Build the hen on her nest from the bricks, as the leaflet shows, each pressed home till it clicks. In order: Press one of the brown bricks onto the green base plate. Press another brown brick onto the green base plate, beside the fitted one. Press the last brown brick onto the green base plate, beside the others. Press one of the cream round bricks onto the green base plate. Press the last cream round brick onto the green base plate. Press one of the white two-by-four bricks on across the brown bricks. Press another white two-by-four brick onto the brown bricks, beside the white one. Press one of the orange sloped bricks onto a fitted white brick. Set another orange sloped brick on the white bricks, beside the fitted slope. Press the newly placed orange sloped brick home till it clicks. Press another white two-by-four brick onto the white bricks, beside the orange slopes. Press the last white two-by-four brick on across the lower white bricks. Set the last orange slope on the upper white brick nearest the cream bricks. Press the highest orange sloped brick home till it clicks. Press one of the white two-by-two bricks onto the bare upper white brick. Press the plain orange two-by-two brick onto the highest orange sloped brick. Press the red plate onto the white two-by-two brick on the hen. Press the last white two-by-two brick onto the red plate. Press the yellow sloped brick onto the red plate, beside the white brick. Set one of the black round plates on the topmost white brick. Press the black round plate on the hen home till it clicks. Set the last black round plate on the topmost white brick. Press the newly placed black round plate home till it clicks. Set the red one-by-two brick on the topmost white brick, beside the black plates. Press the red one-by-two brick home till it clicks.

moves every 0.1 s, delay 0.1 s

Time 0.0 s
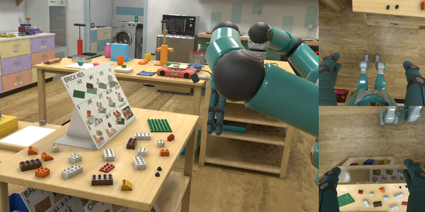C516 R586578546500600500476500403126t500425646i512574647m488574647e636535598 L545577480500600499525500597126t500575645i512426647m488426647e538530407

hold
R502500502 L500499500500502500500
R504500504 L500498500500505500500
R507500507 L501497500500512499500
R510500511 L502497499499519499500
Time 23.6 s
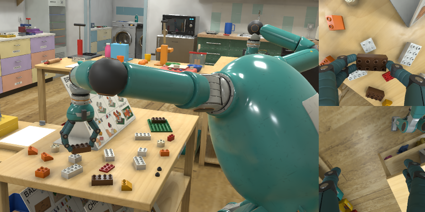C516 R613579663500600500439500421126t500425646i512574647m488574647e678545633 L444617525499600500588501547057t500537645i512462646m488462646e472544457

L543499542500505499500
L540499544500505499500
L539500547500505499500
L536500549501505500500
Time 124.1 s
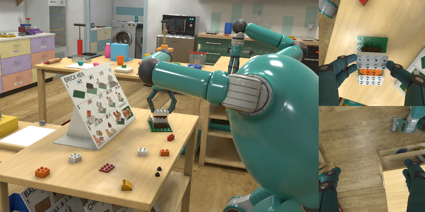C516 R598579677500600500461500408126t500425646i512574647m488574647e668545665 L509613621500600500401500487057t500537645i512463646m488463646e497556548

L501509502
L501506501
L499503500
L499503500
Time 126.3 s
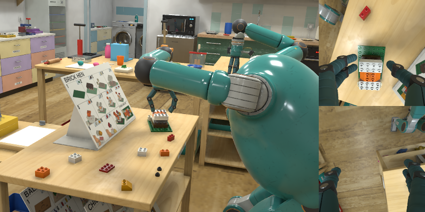C516 R598579678500600500461500408126t500425646i512574647m488574647e668545665 L510609611501600497401501487059t500539645i512462646m488462646e492553540

L503499436500499500500t500496500i500505500
L503500436500499500500t500495500i500504500m500504500
L503503436500500500500t500498500i500501500m500502500
L503505437500500500500t500495500i500504500m500504500
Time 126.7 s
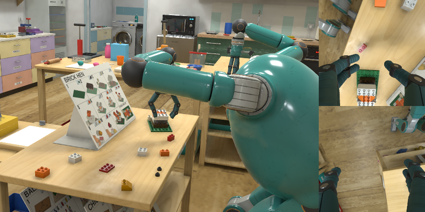C516 R598579678500600500461500408126t500425646i512574647m488574647e668545665 L512607584500600498401500486049t500534645i512467646m488467646e485552515

L503508439t500501500i500500501m500500501
L503513441i500499500m500499500
L502520455500500500500
L501525469i500499500
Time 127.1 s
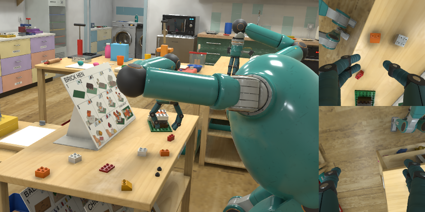C516 R598579677500600500461500408126t500425646i512574647m488574647e668545665 L514610558500600499401500486047t500532645i512468647m488468647e485553489

L501523483e504506483
L500517494500499500500e501506492
L500509499e500505499
L500503500e500501501
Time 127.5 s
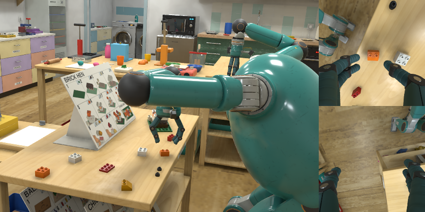C516 R598579677500600500461500408126t500425646i512574647m488574647e668545665 L514620549500600500401500485048t500533645i512467647m488468646e487556479

Le500498501
hold
hold
L499507499
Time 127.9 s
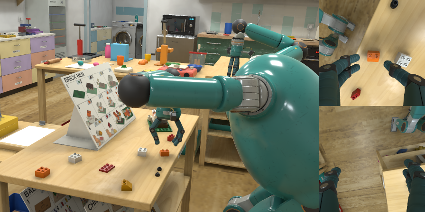C516 R598579677500600500461500408126t500425646i512574647m488574647e668545665 L514621549500600500401500485048t500533645i512467647m488468646e487557479

L497514498500501500500i500501500
L498517498t500497500i500503499m500503500
L499517499i500504499
L499513500t500496500i500505500m500505500
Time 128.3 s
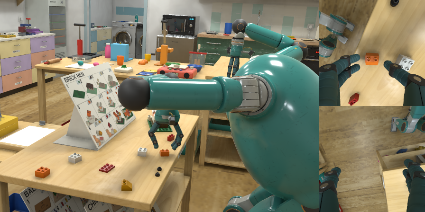C516 R598579677500600500461500408126t500425646i512574647m488574647e668545665 L514625548500600500401500486047t500533645i512468647m488468646e487560479

L499509500t500500501i500500501m500501500
L500504500t500496500i500502500m500503500
Lt500497500i500502500
L500500500t500496499i500504499m500503500
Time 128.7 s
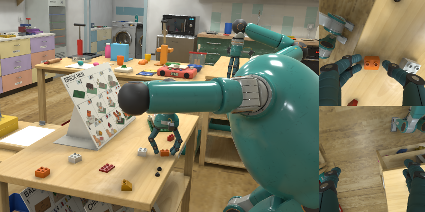C516 R598579677500600500461500408126t500425646i512574647m488574647e668545665 L513629548500600500401500486041t500530646i512471647m488471646e487562479

Lt500497500i500503500m500503500
Lt500495500i500505500m500504500
Lm500504500
Lt500495500i500504500m500504500
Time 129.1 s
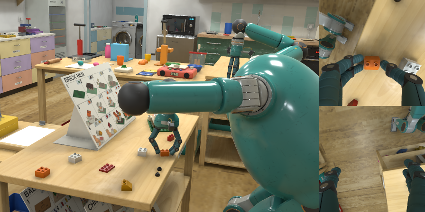C516 R598579677500600500461500408126t500425646i512574647m488574647e668545665 L513629548500600500401500486032t500525645i512475646m488475646e487562479

Lt500501500i500501500m500505500
Lt500498499i500502499m500501499
Lt500493498i500505499m500504499
Lt500488496i500507498m500506498
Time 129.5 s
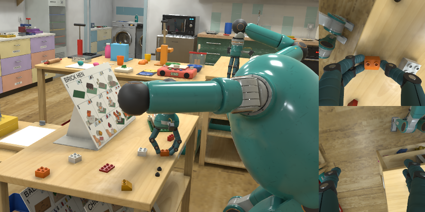C516 R598579677500600500461500408126t500425646i512574647m488574647e668545665 L513629548500600500401500486029t500524645i512477646m488478646e487562479

Li500507498m500507498
Li500508498m500508498
Li500509498
hold
hold
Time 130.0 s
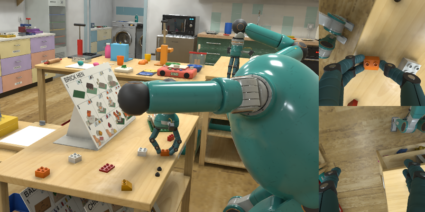C516 R598579677500600500461500408126t500425646i512574647m488574647e668545665 L513629548500600500401500486027t500522645i512478646m488478646e487562479

L500493500
L500485501500501500500
L500475504500505500500
L500468510500510499500
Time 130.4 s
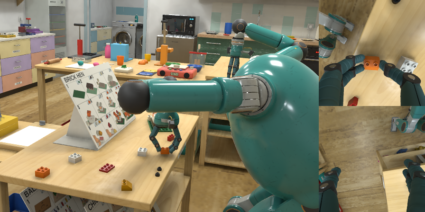C516 R598579677500600500461500408126t500425646i512574647m488574647e668545665 L513626548500600500401500486027t500522645i512478647m488478646e487561479

L500469521500518499500
L499473532500526500500e494487535
L499480538499534500500
L499486542499539500500
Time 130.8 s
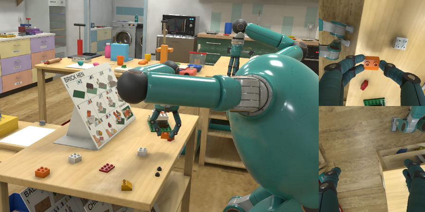C516 R598579677500600500461500408126t500425646i512574647m488574647e668545665 L513614557500600500401500512027t500522645i512478647m488478646e485555487

L498491544500542500500
L498494544500543500500
L498496544500543500500
L498497544500543500500
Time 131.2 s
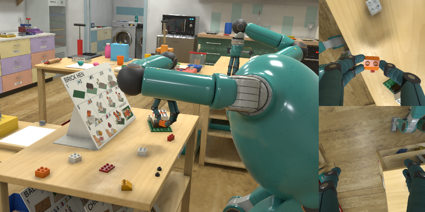C516 R598579677500600500461500408126t500425646i512574647m488574647e668545665 L512609575501600499426501567027t500522645i512478647m488478646e484555507

L498497545501544500500e508499541
L498498544501543500500e510498539
L498499544501543500500
L498500544500544501500
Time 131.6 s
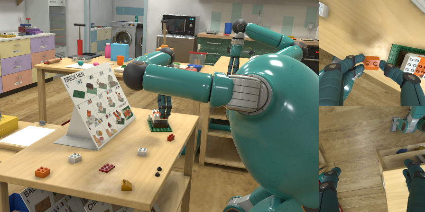C516 R598579677500600500461500408126t500425646i512574647m488574647e668545665 L510608595501600499482502598027t500522645i512478647m488478646e487555525

L498500544500543501500
L499500545501544500500
L498501543501543500500
L498501542501543501500
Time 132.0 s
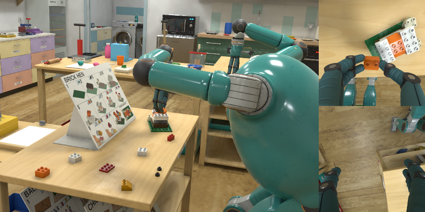C516 R598579678500600500461500408126t500425646i512574647m488574647e668545665 L509608614500600498545502589027t500522645i512478647m488478646e494556543

L499501540501543501500
L499502535501541500500
L498503528501536500500
L498504521501529501500
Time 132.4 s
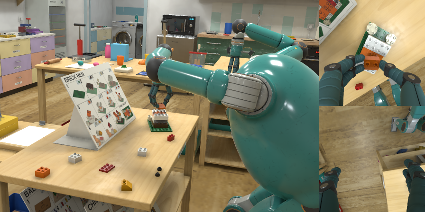C516 R598579678500600500461500408126t500425646i512574647m488574647e668545665 L508609631499600499589501545027t500522645i512478647m488478646e505555558

L499505514501520501500
L500505508501513500500
L499503503
L500502501
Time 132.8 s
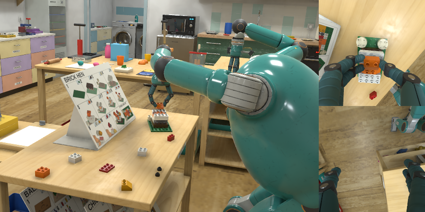C516 R598579678500600500461500408126t500425646i512574647m488574647e668545665 L508610638499600500599501514027t500522645i512478647m488478646e510556564

hold
L500500500
hold
L499504500501498498500
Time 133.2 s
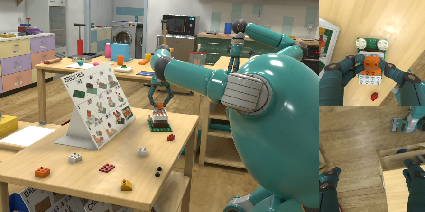C516 R598579677500600500461500408126t500425646i512574647m488574647e668545665 L508611638499600500599501513027t500522645i512478647m488478646e511556564

L499508501501497496500
L498507500501497497500
L499503500
L500503499
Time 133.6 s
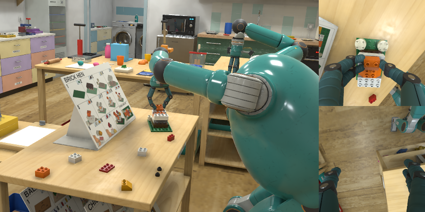C516 R598579677500600500461500408126t500425646i512574647m488574647e668545665 L507613639502600502599497517026t500522645i512478646m488478646e510558563

hold
hold
L500502499500502500500t500488497i500510497m500509498
L499502499500503500500t500483494i500514495m500513496
